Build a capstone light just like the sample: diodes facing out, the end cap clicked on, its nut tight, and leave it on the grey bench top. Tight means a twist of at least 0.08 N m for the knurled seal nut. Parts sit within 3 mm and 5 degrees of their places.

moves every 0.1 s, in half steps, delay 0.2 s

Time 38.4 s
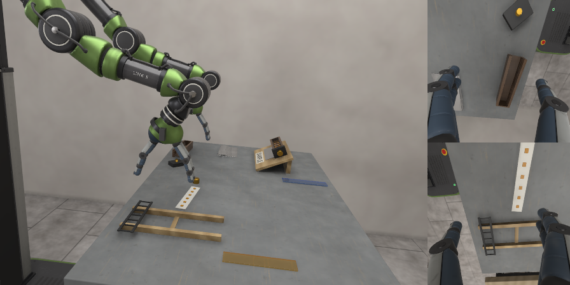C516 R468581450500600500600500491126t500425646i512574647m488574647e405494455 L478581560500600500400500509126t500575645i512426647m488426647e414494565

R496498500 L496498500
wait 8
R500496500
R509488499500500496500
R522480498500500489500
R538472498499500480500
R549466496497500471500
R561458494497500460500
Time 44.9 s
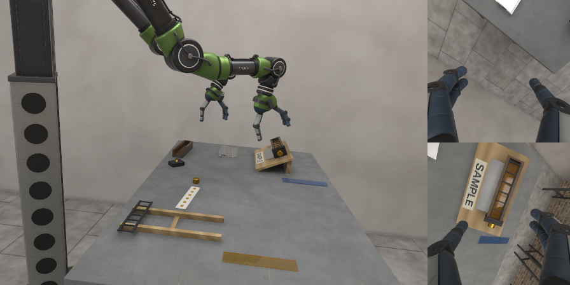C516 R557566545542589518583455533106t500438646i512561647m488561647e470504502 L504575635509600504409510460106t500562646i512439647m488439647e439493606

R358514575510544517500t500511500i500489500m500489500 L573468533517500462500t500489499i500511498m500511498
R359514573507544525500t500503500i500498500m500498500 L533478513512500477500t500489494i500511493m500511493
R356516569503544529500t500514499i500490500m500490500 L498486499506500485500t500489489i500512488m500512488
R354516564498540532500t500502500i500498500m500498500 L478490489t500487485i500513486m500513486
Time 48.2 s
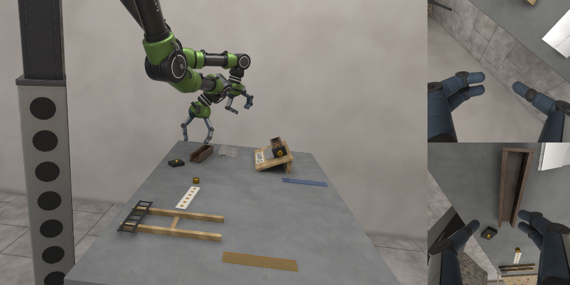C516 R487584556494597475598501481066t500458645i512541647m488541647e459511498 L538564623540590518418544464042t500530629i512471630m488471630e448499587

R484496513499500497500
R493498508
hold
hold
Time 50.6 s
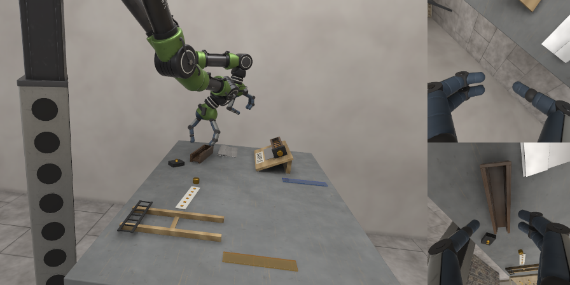C516 R491588560491596475595500468066t500458645i512541647m488541647e467508499 L538564623541590518418544464042t500530629i512471630m488471630e451499584

R499546497
R499534497
R499522497
R499510497
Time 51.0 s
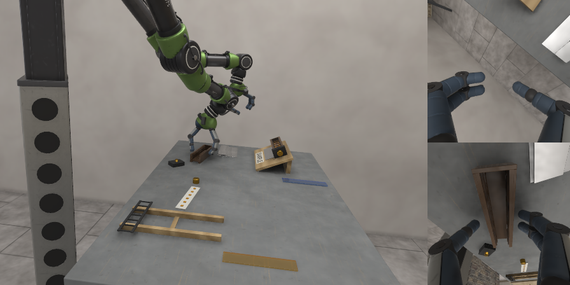C516 R491597560491596475595500468066t500458645i512541647m488541647e470504504 L538564623541590518418544464042t500530629i512471630m488471630e451499584

hold
hold
Rt500504500i500496500m500496500
Rt500505500i500495500m500495500
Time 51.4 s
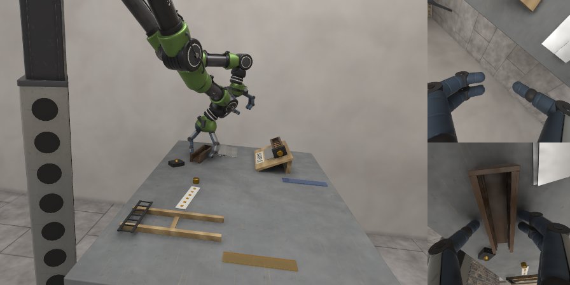C516 R492599560492596475595500468066t500458645i512541647m488541647e471503506 L538564623541590518418544464042t500530629i512471630m488471630e451499584

Rt500505500m500495500
Rt500505500i500495500m500495500
Rt500505500i500495500m500495500
Rt500505500i500495500m500495500
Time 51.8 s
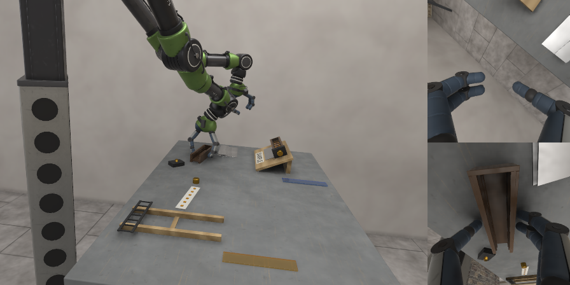C516 R492599560492597475595500468058t500462645i512539647m488537647e471503505 L538564623541590518418544464042t500530629i512471630m488471630e451499584

Rt500505500i500495500m500495500
Rt500505500i500495500m500495500
Rt500505500i500495500m500495500
Rt500505500i500495500m500500499
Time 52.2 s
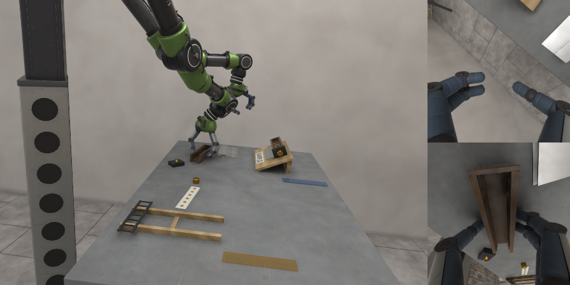C516 R492599560492597475595500468048t500468645i512536647m488532647e471503505 L538564623541590518418544464042t500530629i512471630m488471630e451499584

Rt500502500i500495500m500501500
Rt500499500i500495500
Rt500499500i500495500
Ri500495500
Ri500495500
Ri500499500
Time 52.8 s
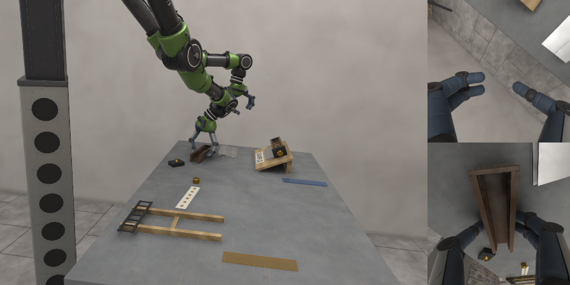C516 R492599560492597475595500468043t500471646i512531647m488531647e471503505 L538564623541590518418544464042t500530629i512471630m488471630e451499584

Rt500512497i500492498m500491498
Rt500523491i500483495m500482495
Rt500531486i500475492m500475492
R499494497t500528488
R499488497i500474492m500475492
R499480497
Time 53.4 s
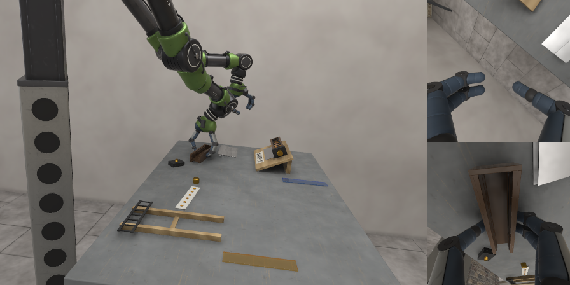C516 R492599560492596475595500468037t500475644i512530646m488530646e471503505 L538564623541590518418544464042t500530629i512471630m488471630e451499584

R499472497
R499464497
R500458500503500499500
R504460506506500496500
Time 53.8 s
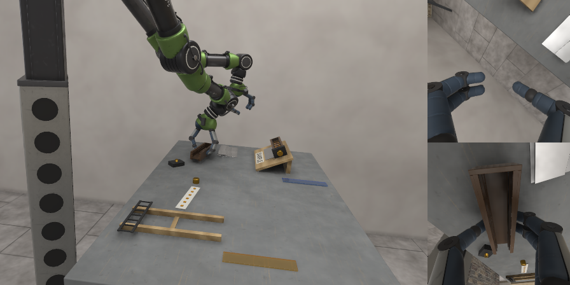C516 R492596560492597475595500468037t500475644i512530646m488530646e470504504 L538564623541590518418544464042t500530629i512471630m488471630e451499584

R510462513514498493500
R510462517529484492500
R507460520546468493500
R501458518559448493500
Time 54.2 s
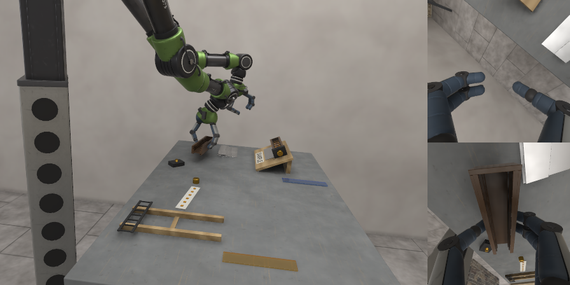C516 R493590562494598480595499469037t500475644i512530646m488530646e467507500 L538564623541590518418544464042t500530629i512471630m488471630e451499584

R497460512566434492500
R498462506567426488500
R499466502567424484500
R503470499565424478500
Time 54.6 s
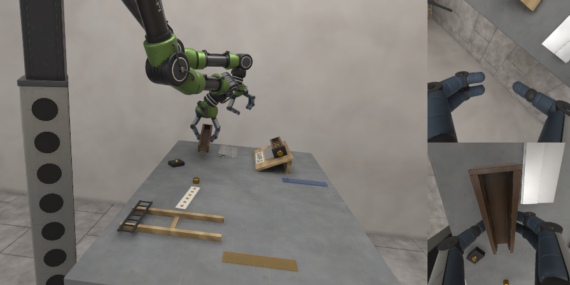C516 R494583566500599514600500499037t500475644i512530646m488530646e462513490 L538564623541590518418544464042t500530629i512471630m488471630e451499584

R506474496561422473500
R510482491557422465500
R513488488552422456500
R514496482546422449500
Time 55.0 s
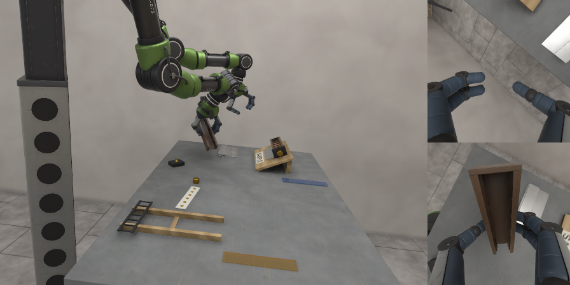C516 R494578567498587549589479540037t500475644i512530646m488530646e457517480 L538564623541590518418544464042t500530629i512471630m488471630e451499584

R515500478537422444500
R517506474530422441500
R518510471521422437500
R519516469513422434500
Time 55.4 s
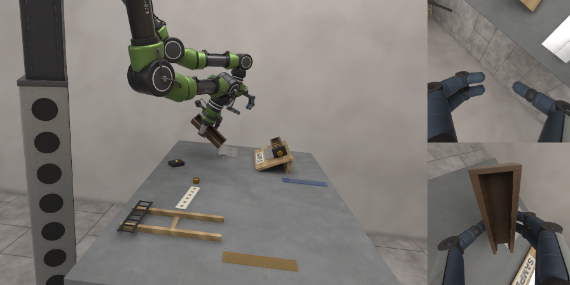C516 R497577565493572569552443564037t500475644i512530646m488530646e453519473 L538564623541590518418544464042t500530629i512471630m488471630e451499584

R521518470506422431500
R519520469499422433500
R519520469493422432500
R517522468487422435500
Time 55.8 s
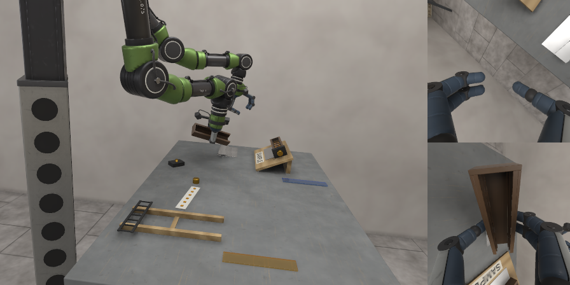C516 R501580560488570570494429570037t500475644i512530646m488530646e450520469 L538564623541590518418544464042t500530629i512471630m488471630e451499584

R517522468483422435500
R519520469478424435500
R518518471474424436500
R517518473471426439500
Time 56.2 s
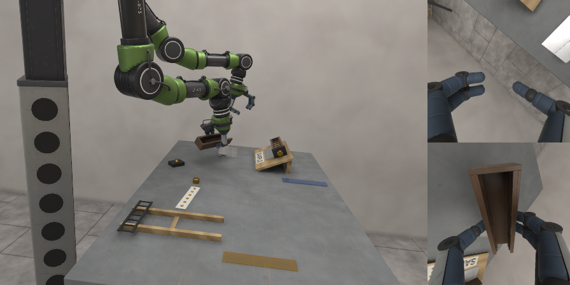C516 R504584554486580558438447558037t500475644i512530646m488530646e447521466 L538564623541590518418544464042t500530629i512471630m488471630e451499584

R516516476469430442500
R514516480471438449500
R511516483473448459500
R505522487480466475500
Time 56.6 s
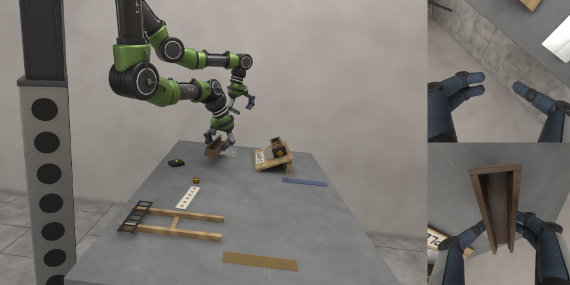C516 R508588549496592538406484529037t500475644i512530646m488530646e444521463 L538564623541590518418544464042t500530629i512471630m488471630e451499584

R500526489485482490500
R499522493
hold
hold
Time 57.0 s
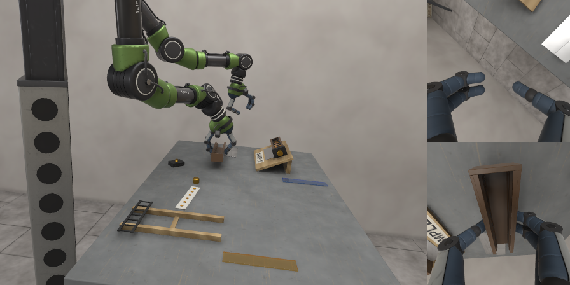C516 R509592547503596526400500510037t500475644i512530646m488530646e443521463 L538564623541590518418544464042t500530629i512471630m488471630e451499584

hold
R503508497
R507518494501502503500
R511524494500502504500
R510522496500502504500t500526490m500474492
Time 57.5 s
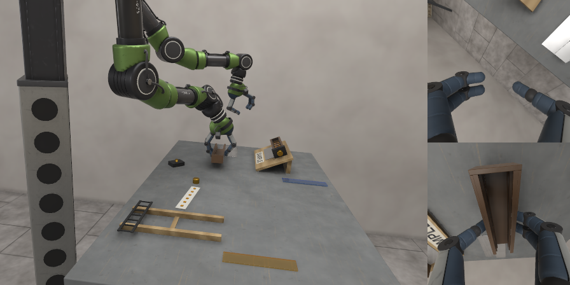C516 R509593547502597526400500510037t500475644i512530646m488530646e444521463 L538564623541590518418544464042t500530629i512471630m488471630e451499584

R508516501 L498498499
R505510504
R501504507
R501500509
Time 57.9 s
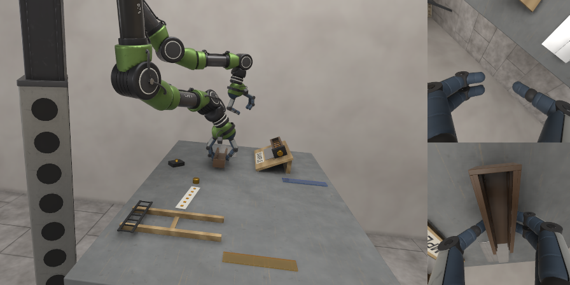C516 R511598546500597526401498511037t500475644i512530646m488530646e445521465 L538564623541590518418544464042t500530629i512471630m488471630e451499584

R500498511
R500498511
R498500510
R499500508
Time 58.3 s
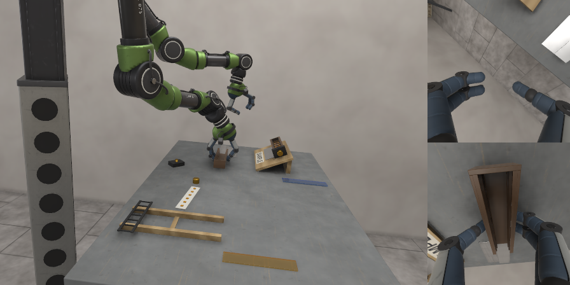C516 R512598548501597526401498511037t500475644i512529646m488529646e446521467 L538564623541590518418544464042t500530629i512471630m488471630e451499584

R501500509
R500500511
R500500511
R498500510
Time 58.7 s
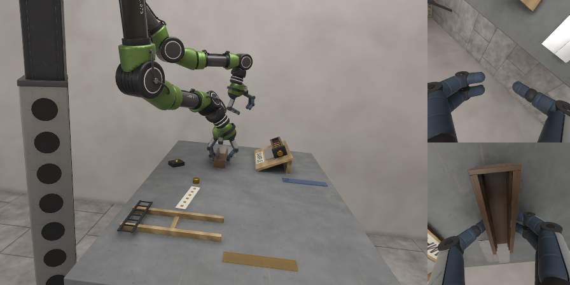C516 R512599549501597526401498511037t500475644i512529646m488529646e447520468 L538564623541590518418544464042t500530629i512471630m488471630e451499584

R500498506
hold
hold
hold
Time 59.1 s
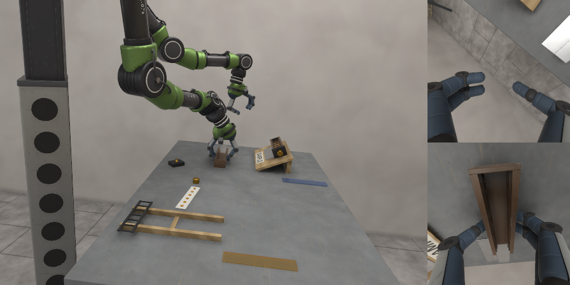C516 R512599552501597526401498511037t500475644i512529646m488529646e448520470 L538564623541590518418544464042t500530629i512471630m488471630e451499584

R500498506499500502500
R500498517497500501500
R501498535
R502498548497500501500
R506496561
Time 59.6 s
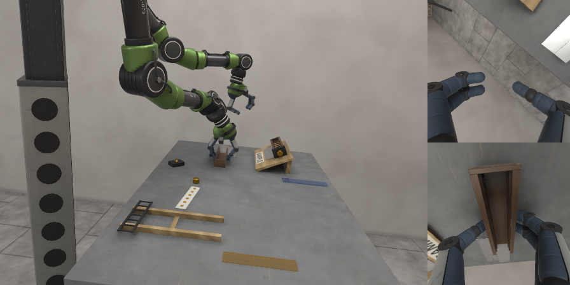C516 R513599553500597526401497511037t500475644i512529646m488529646e449520471 L538564623541590518418544464042t500530629i512471630m488471630e451499584

R505498569
R505498573
R505500573
R507500574
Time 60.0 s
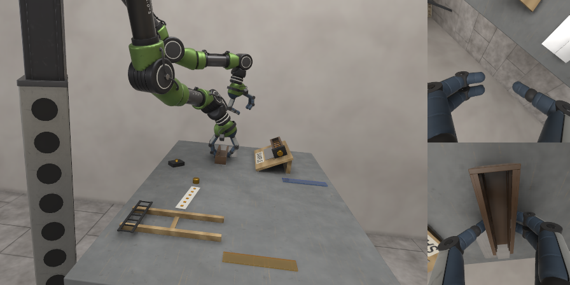C516 R514599562500597525401497511037t500475644i512529646m488529646e453518480 L538564623541590518418544464042t500530629i512471630m488471630e451499584

R505500573
R505498569
R503498562
R504500549
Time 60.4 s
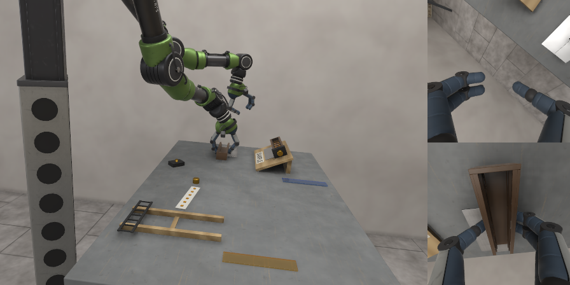C516 R515599575500597524401497511037t500475644i512529646m488529646e459513493 L538564623541590518418544464042t500530629i512471630m488471630e451499584

R503500540
R501500529
R499498519
R498498510
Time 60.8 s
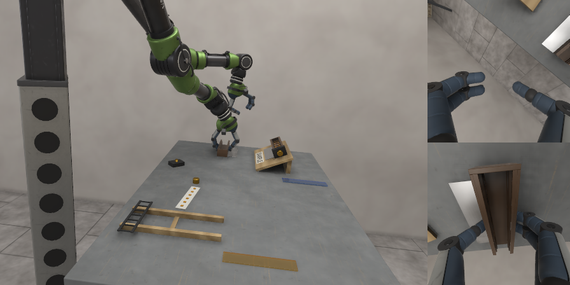C516 R516599585500597524401497511037t500475644i512529646m488529646e463506504 L538564623541590518418544464042t500530629i512471630m488471630e451499584

hold
hold
hold
R501494498 L493498506
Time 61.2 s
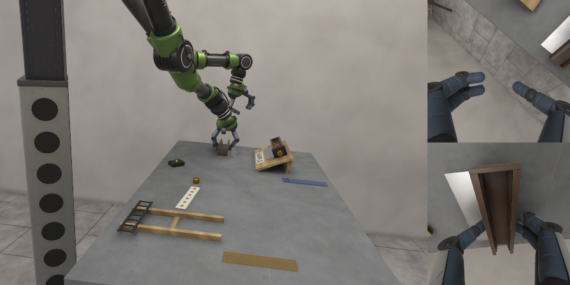C516 R516599588500597524401497511037t500475644i512529646m488529646e464504508 L538564623541590518418544464042t500530629i512471630m488471630e451499584

R501486498 L490498513500498500500
R501474498 L484498524500496500500
R500462500 L479498530500494500500
R504452506508500497500 L473496541500490500500
R510444513514498491500 L467496549500486500500
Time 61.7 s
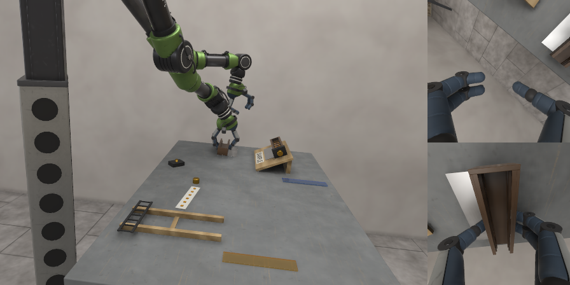C516 R516598588499597524401497511037t500475644i512529646m488529646e464505507 L537564625540590518418544463042t500530629i512471630m488471630e450499585

R523428522527496481500 L466496553501484498500
R535412525535490471500 L465498555501484498500
R546396519544484460500 L468498552500486500500
R553386506548478450500 L470498548502488501500
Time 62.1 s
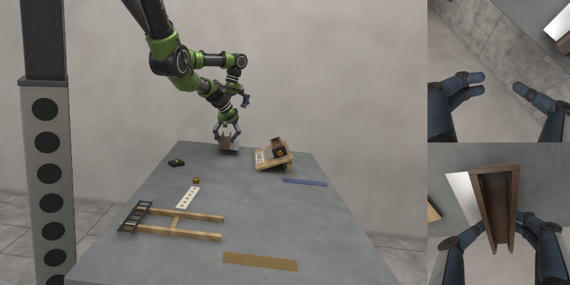C516 R518589591504595531400500510037t500474644i512529646m488529646e462508501 L532564634539590521421544457042t500530629i512471630m488471630e448500588

R565378489547472441500 L475496540502490501500
R574374476544468438500 L477498532
R571388468533466440500 L483496521500496500500
R565408468523466449500 L488498514
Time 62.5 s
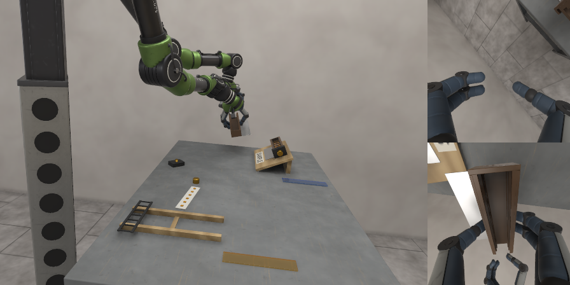C516 R528570594522580556403526502037t500475644i512529646m488529646e457515488 L527564643538590524425545451042t500530629i512471630m488471630e446500591

R558424467514466454500 L492498510
R563428461505462455500
R569430450497454454500
R568436443488452461500
